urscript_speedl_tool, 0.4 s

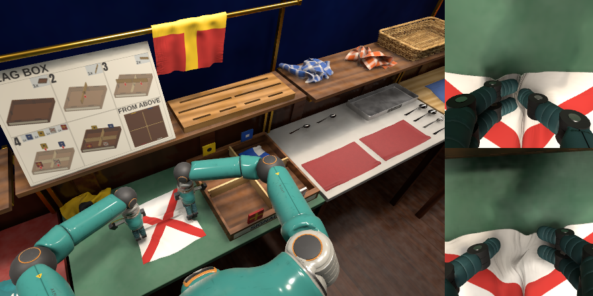R -123 997 625, -1 100 -1, 47 -1 -88, 40, tips 0 -29 145, 12 28 147, -12 28 146. L -298 997 523, 0 100 2, -47 -2 88, 0, tips 0 7 146, 12 -8 147, -12 -8 147. Base. Camera 1795, 1 71 70, 100 -2 0

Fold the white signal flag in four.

speedl(in_tool([0.000, 0.000, 0.000, 0.00, 0.00, 0.00]), a=5) # right
rq_move(195) # right
set_thumb([0.000, 0.010, -0.002]) # right
set_index([0.000, -0.017, -0.002]) # right
set_middle([0.000, -0.011, -0.001]) # right
speedl(in_tool([0.000, 0.000, 0.000, 0.00, 0.00, 0.00]), a=5) # left
rq_move(255) # left
set_thumb([0.000, 0.000, 0.000]) # left
set_index([0.000, 0.000, 0.000]) # left
set_middle([0.000, 0.000, 0.000]) # left
set_base([0.000, 0.000, 0.000])
